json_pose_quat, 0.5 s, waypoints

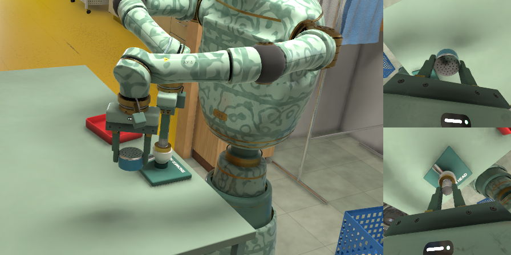R 439 70 121, 1 0 -100, -71 -71 -1, 25. L 628 179 150, -1 1 -100, 74 -68 -1, 55. Camera 1251 981 722, -64 -64 -43, -74 67 11
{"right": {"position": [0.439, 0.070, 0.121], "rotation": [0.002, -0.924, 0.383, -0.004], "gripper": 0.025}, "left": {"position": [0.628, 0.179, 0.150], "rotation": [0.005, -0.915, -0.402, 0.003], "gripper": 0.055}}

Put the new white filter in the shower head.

{"right": {"position": [0.439, 0.070, 0.095], "rotation": [0.002, -0.924, 0.383, -0.003], "gripper": 0.019}, "left": {"gripper": 0.045}}
